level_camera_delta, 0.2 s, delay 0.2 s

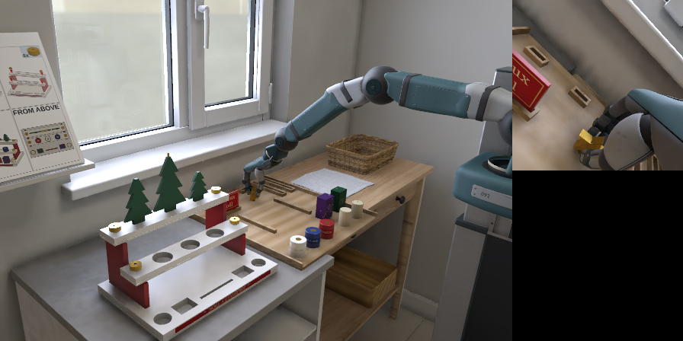R 13 596 1397, 1 100 0, -76 0 65, 17, tips 15 31 124, 21 63 126, 4 63 125. Base. Camera 1439, 1 35 94, 100 -3 0

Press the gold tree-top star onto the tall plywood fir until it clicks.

R500500500500500500483t500504500i500493500m500492500
